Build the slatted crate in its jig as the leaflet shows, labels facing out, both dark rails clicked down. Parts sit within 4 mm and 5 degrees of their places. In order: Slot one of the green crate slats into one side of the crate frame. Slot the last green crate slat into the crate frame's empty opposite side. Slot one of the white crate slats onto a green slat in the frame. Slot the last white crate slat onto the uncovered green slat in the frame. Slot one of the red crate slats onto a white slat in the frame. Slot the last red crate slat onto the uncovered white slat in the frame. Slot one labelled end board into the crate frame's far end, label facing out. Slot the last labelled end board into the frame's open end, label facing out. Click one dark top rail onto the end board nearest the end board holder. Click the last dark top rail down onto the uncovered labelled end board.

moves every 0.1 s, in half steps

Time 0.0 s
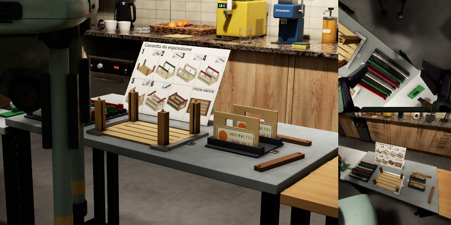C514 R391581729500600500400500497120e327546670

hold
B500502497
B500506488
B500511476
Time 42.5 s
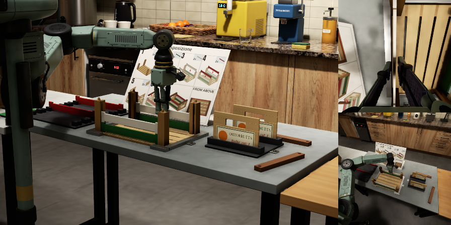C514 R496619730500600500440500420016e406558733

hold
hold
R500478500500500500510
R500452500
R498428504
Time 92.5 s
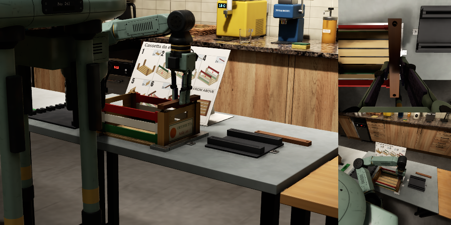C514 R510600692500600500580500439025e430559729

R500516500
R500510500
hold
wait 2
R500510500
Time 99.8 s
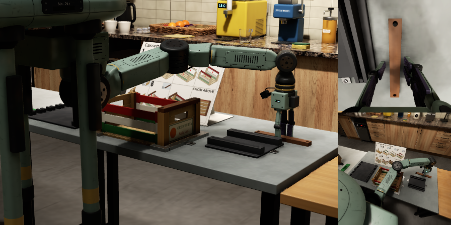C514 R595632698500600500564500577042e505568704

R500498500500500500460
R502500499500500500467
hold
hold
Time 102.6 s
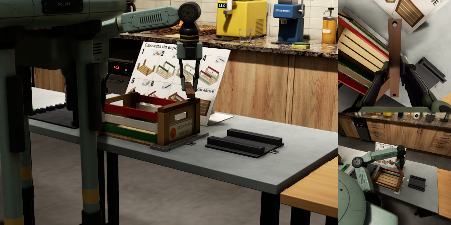C514 R515595718501600501600499500025e430553727

R393502526498534501500e400530490
R392502528498534501500e394508472
R390500529498534501500e392500461
R389500527500534503500e395496451
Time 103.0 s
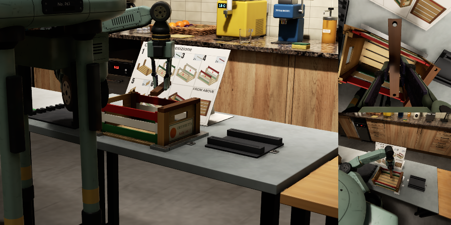C514 R491595724501600500597499475025e406556721

R393502526500534503500e403502449
R393500526498534501500e407500441
R392500528498534501500e412506437
R398500525500532500500e426502436
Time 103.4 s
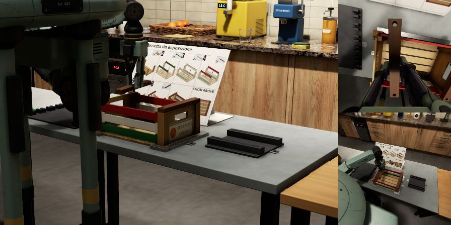C514 R468595730501600500587499451025e385557708

R412504521501526502500e439496439
R436508516501520502500e458486447
R460516511498514501500e473492466
R484520505
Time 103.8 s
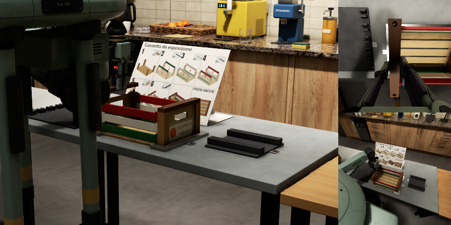C514 R455597733500600499580499440025e375556697

R496514501
hold
hold
hold
R501508502502500499500
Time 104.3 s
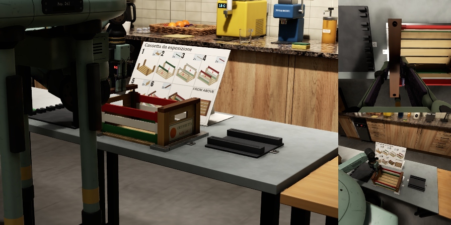C514 R455599733500600499580500440025e374556697

R501516502
R501520502
R500516500
R500508500
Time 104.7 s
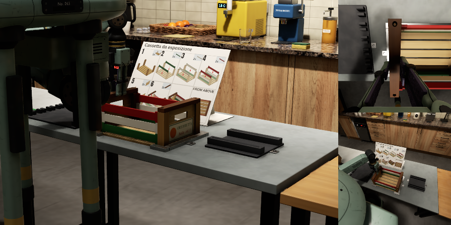C514 R455602733501600500580499440025e374558697

hold
hold
R500512500
R500516500
R500518500
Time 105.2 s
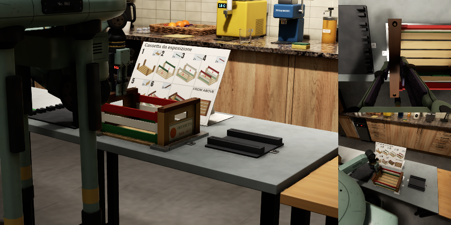C514 R455602733501600500580500440025e374558697

R500518500
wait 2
R500512500
R500504500
R500498500
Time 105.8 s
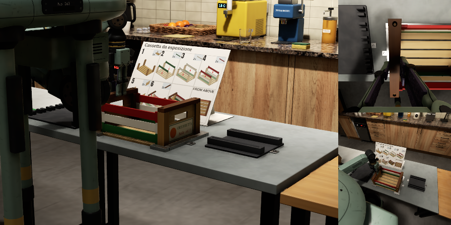C514 R455602733501600500580500440025e374558697

R500494500
R500492500
hold
hold
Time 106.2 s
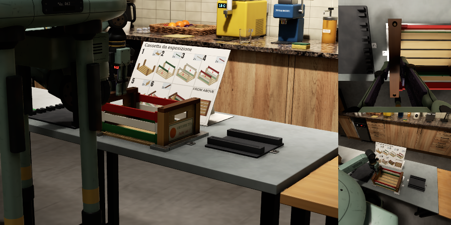C514 R455602733500600501580500440025e374558697

hold
R499500498
R499504498500500500511
hold
R502500499
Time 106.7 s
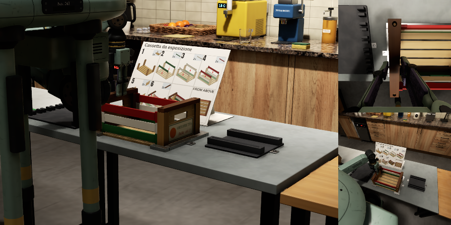C514 R455602733500600501580500440030e374558697

hold
hold
hold
R500484500500500500514
R500464500
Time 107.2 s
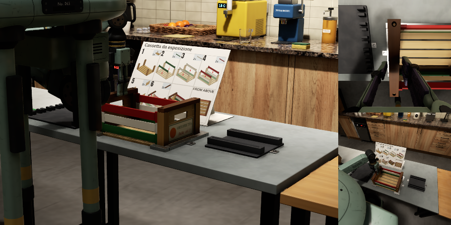C514 R455601733500600501580500440036e374557697

R498446491
R498436481498500501540
R494432464498500501540
R492438448500500500533
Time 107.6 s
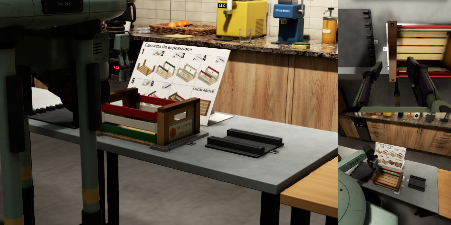C514 R455587729500600500580500440066e375551694

R491450443
R491460451
R494474467
R497486480
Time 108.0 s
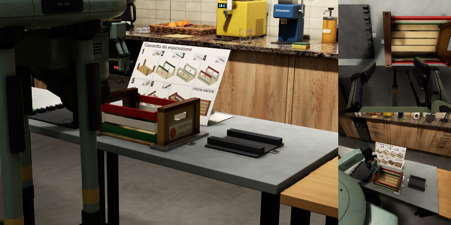C514 R453578718500600501580501440090e373547689

R498494488
R500498497
hold
hold
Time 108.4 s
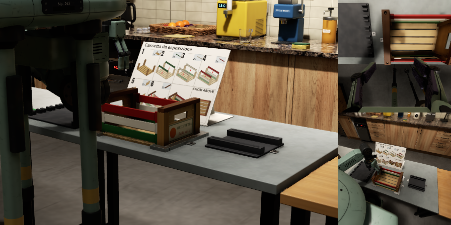C514 R453577717500600501580500440090e373547688

hold
hold
hold
hold
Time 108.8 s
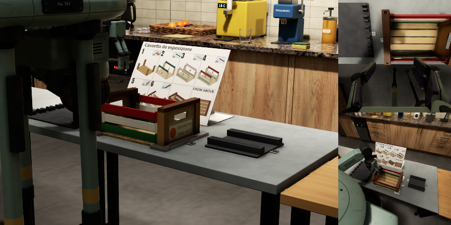C514 R453577717500600501580500440090e373547688

hold
hold
hold
hold
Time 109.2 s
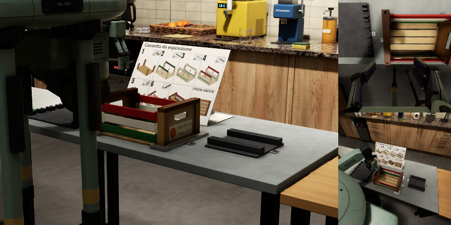C514 R453577717500600501580500440090e373547688

done
